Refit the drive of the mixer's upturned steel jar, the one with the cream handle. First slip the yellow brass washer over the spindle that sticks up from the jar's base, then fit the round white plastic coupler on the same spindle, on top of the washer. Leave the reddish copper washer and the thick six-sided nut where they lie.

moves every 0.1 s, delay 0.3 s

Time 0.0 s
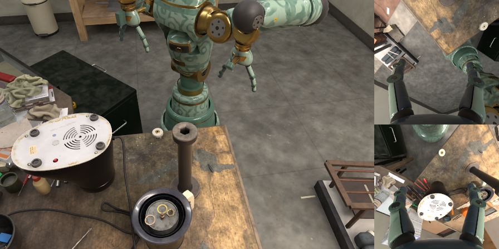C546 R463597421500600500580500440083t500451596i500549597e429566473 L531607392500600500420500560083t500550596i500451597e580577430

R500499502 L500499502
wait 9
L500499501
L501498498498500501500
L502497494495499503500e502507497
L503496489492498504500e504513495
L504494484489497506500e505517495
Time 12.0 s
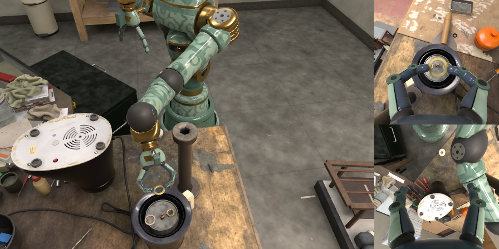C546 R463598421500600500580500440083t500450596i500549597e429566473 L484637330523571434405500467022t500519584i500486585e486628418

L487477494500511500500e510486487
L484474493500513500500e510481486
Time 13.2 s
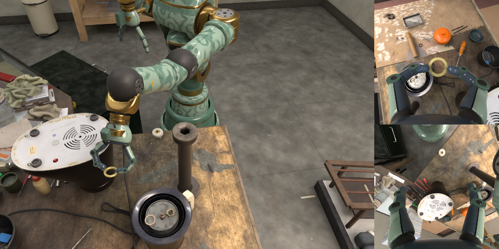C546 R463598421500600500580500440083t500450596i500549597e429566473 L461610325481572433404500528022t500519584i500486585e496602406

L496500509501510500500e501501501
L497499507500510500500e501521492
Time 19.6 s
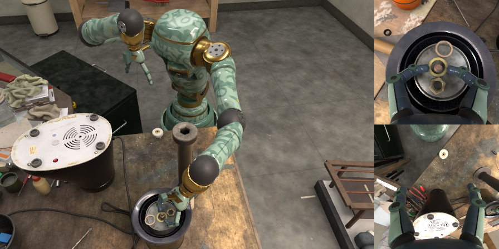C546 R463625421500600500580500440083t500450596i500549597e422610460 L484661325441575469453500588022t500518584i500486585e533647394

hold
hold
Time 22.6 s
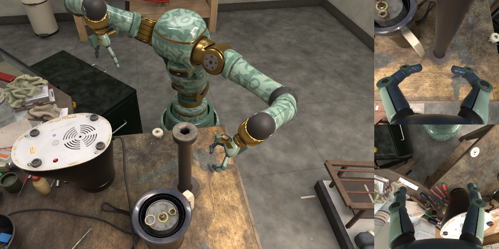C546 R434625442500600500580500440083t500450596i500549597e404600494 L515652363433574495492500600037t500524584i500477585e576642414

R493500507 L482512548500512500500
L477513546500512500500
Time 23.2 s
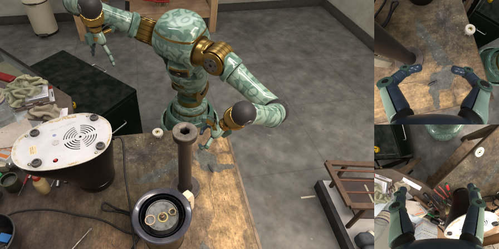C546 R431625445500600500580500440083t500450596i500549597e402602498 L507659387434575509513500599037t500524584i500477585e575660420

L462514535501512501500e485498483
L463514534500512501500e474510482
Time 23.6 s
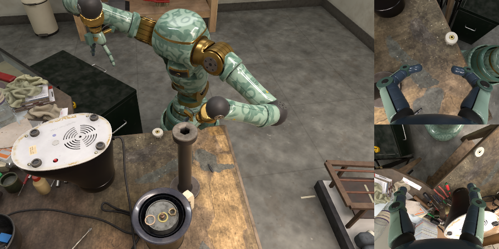C546 R431625445500600500580500440083t500450596i500549597e402602498 L491665404437575520530500595037t500524584i500477585e573659417

L481516517500512500500
L491516509500511500500
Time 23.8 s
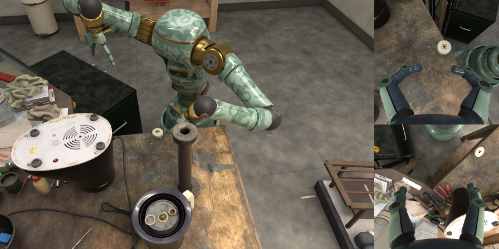C546 R431625445500600500580500440083t500450596i500549597e402602498 L484668411438574526539500592037t500524584i500477585e568661413

L497510504500507500500
L500503502500503500500
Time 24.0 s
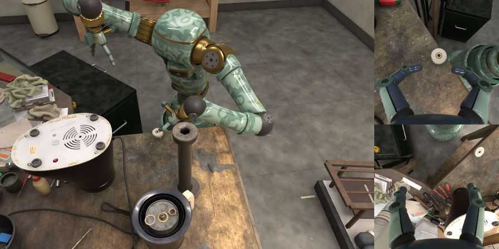C546 R431625445500600500580500440083t500450596i500549597e402602498 L478672416441574532547500588037t500524584i500477585e561665411

hold
hold
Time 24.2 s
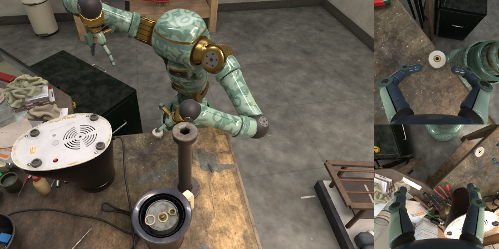C546 R431625445500600500580500440083t500450596i500549597e402602498 L477675417444574536553500585037t500524584i500477585e558668411

hold
hold
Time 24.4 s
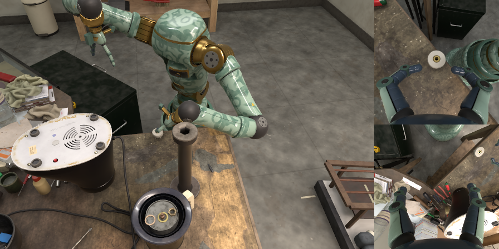C546 R431625445500600500580500440083t500450596i500549597e402602498 L477675417444574537555500584037t500524584i500477585e558669411

L500500500
R500499502 L501500498
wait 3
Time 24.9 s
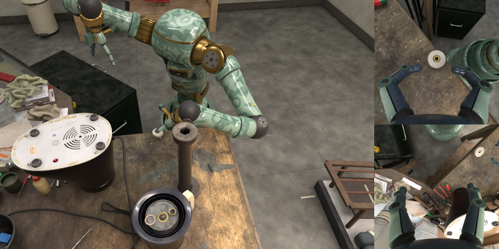C546 R431625445500600500580500440083t500450596i500549597e402602498 L477675417444574537554500584037t500524584i500477585e558669411

Lt500501501i500499501
Lt500506507i500493507
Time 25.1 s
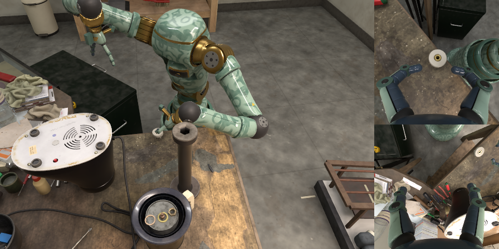C546 R431625445500600500580500440083t500450596i500549597e402602498 L477675416444574537554500584037t500524584i500477585e558668411

Lt500514511i500484511
Lt500519510i500478510
Lt500518505i500482505
Lt500512501
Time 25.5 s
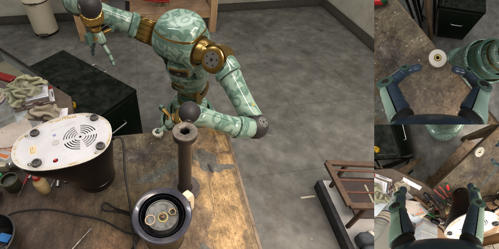C546 R431625445500600500580500440083t500450596i500549597e402602498 L477675416444574537554500584041t500526587i500475587e558668411

hold
hold
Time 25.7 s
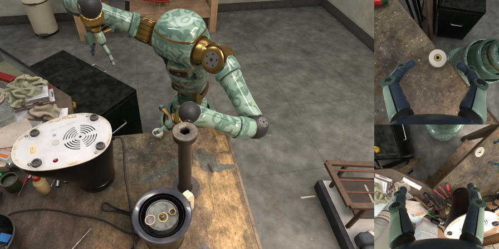C546 R431625445500600500580500440083t500450596i500549597e402602498 L477675416444574537554500584066t500538595i500461595e558668411

hold
L498506503t500491500i500513500
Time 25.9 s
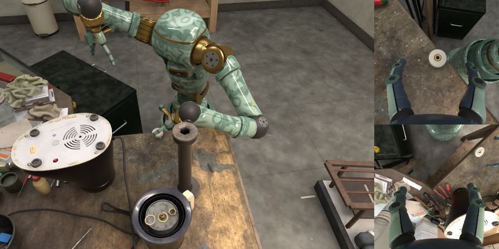C546 R431625445500600500580500440083t500450596i500549597e402602498 L477675416444574537554500584083t500549596i500451596e558668411

L496513505t500487500
L494517506t500488500i500512500
L494518506t500492500i500504500
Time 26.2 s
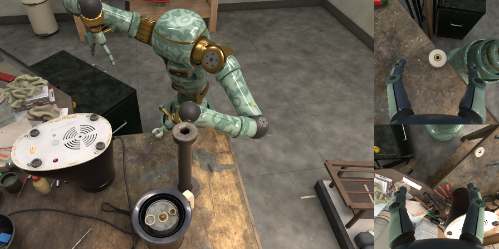C546 R431625445500600500580500440083t500450596i500549597e402602498 L477676416444574536554500584083t500549596i500451596e558668411

L495515505t500499501i500503501
L496512504t500499501i500511500
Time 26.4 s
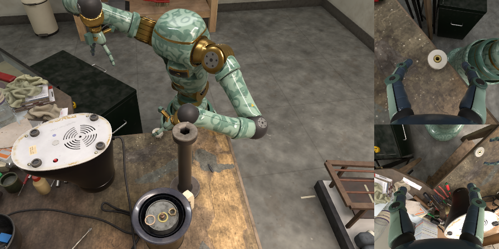C546 R431625445500600500580500440083t500450596i500549597e402602498 L476679418444574537554500584066t500540597i500462597e558670412

L497509503t500501500i500502500
L498506503t500498499
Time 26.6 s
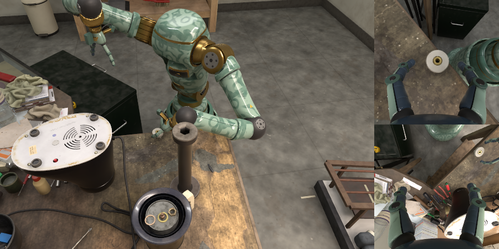C546 R431625445500600500580500440083t500450596i500549597e402602498 L474683419444574537554500584060t500535597i500465597e557672413

L499503501t500499500i500500499
Lt500498500i500498500
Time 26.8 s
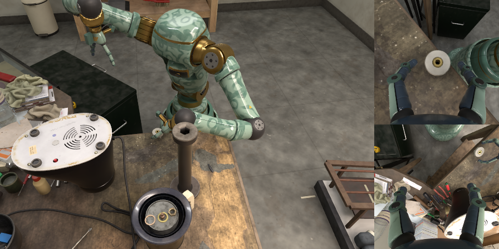C546 R431625445500600500580500440083t500450596i500549597e402602498 L473686419444574537555500584055t500536597i500470597e557673413

Lt500499500
Li500498500
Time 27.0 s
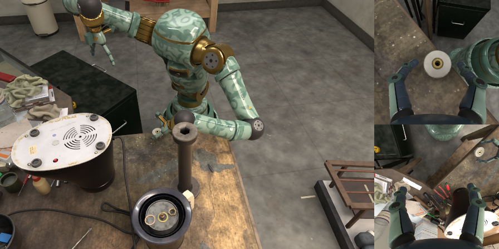C546 R431625445500600500580500440083t500450596i500549597e402602498 L473687420444574537554500584056t500535597i500468597e556674414

Lt500495500i500506500
Lt500488500i500511500
hold
Lt500500499i500504499
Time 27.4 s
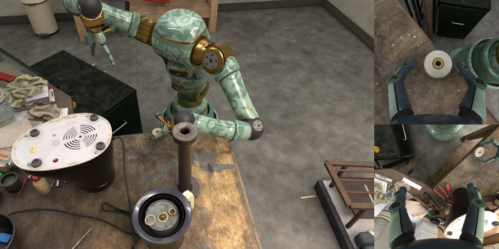C546 R431625445500600500580500440083t500450596i500549597e402602498 L473687419444574537554500584055t500534597i500467597e556674414

Lt500493498i500513497
Lt500489497i500518495
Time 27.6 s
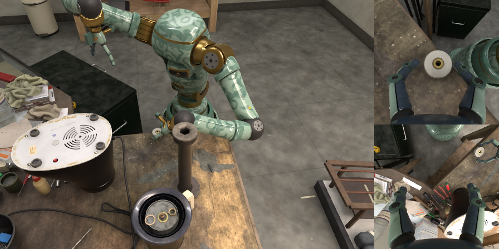C546 R431625445500600500580500440083t500450596i500549597e402602498 L473687419444574537554500584046t500529597i500472597e556674414

hold
Lt500488498i500516496
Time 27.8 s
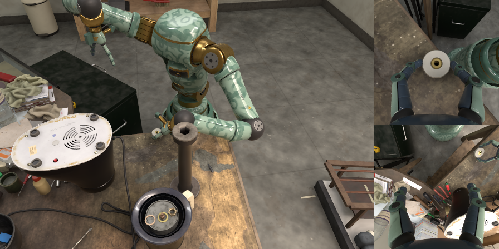C546 R431625445500600500580500440083t500450596i500549597e402602498 L473687419444574537554500584038t500525597i500476597e556674414

hold
hold
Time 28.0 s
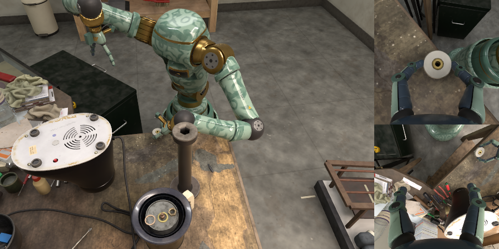C546 R431625445500600500580500440083t500450596i500549597e402602498 L473687419444574537554500584035t500525596i500478596e556674414

L500495501
L500490501
L500485501
